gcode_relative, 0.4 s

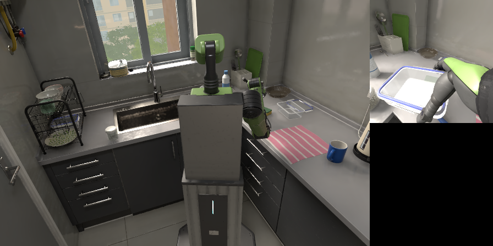R 611 -265 990, 38 24 -89, 64 -77 6, 96, tips 15 -23 117, 22 115 119, 4 111 122, -12 112 118. Base. Camera -916 -37 1710, 85 15 -51, 12 -99 -8

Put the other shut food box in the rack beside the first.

M100 (base) -109.4 -12.1 13.5
